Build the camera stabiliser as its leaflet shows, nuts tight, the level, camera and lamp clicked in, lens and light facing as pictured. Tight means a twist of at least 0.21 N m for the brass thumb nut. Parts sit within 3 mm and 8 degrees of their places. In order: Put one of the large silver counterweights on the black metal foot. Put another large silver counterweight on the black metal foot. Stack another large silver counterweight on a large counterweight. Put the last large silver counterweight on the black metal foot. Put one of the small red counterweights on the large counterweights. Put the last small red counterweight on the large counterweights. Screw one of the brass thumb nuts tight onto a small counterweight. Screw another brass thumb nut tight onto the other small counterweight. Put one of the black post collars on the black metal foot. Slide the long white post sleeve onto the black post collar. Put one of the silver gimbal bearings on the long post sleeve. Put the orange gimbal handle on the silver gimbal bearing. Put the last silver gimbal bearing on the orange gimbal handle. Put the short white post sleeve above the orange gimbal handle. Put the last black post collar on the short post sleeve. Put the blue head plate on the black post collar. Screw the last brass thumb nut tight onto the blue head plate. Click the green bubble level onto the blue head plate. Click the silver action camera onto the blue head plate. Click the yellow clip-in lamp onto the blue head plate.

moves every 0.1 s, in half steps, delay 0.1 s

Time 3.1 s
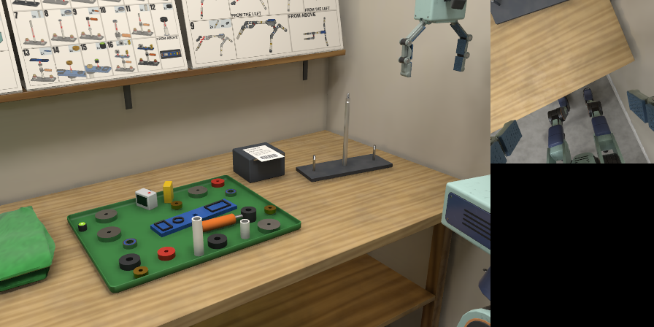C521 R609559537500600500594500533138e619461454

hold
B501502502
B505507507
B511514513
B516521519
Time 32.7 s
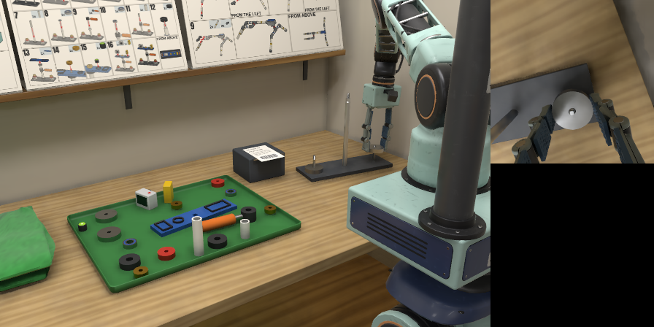C521 R597626606495600498593506536052e580519530

R498524499
R500530500501500496500
R500528500
R500520500
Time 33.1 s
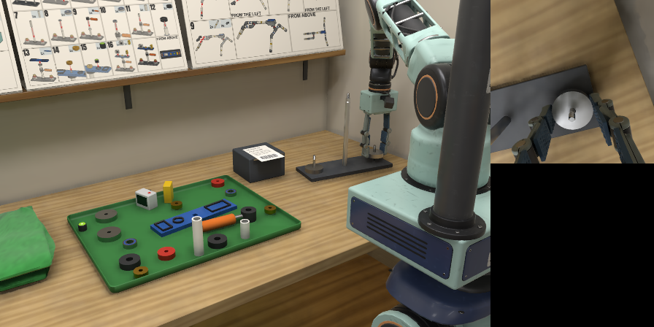C521 R597632606500600500593500536052e578521531

hold
R500502500
hold
hold
R501500498500500500514
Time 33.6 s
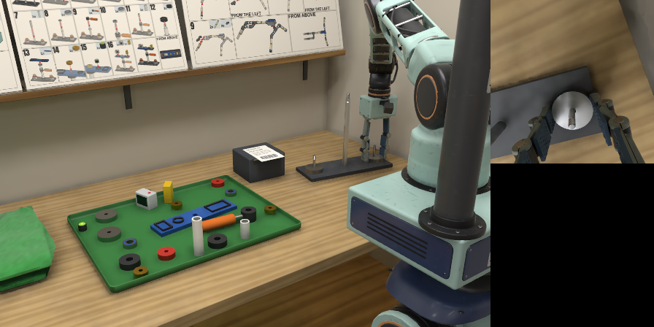C521 R597634606500600500593500536052e578521531

hold
R500500500
hold
R500490500
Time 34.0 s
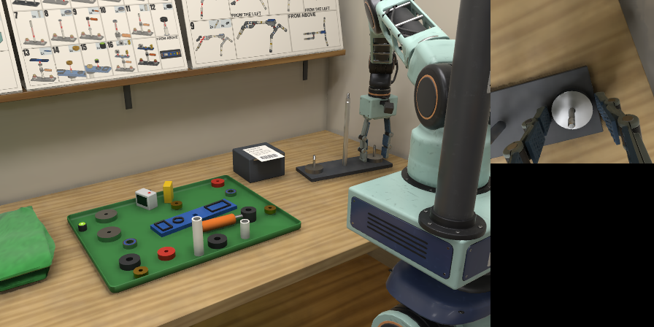C521 R597634605500600500593500536066e578521531

R500468500
R499440496
R501416488
R503406470
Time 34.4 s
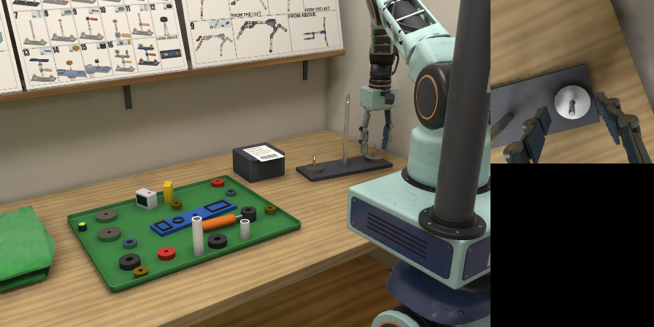C521 R597622604500600500593500536066e577513528

R502414449500500500500e484416454
R492432429502500501500e477412443
R477448414
R462464410500500500500
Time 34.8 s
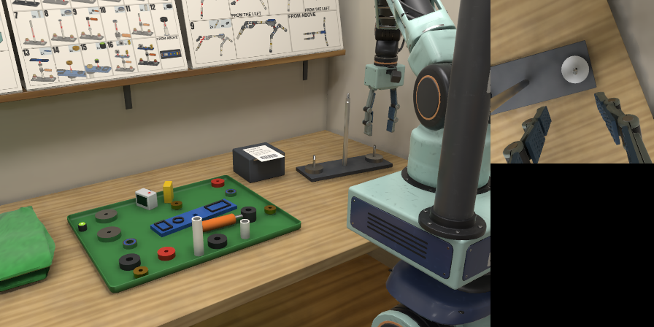C521 R595606590499600502593500536066e573493515

R447478412499500502500
R432492418499500502503
R420498423
R414504431500500500500
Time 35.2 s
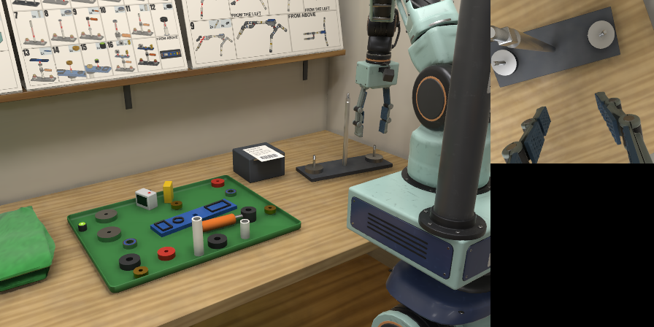C521 R581603572498600504593500536069e567481501

R410508438
R408510444
R404512449500500500500
R402512451
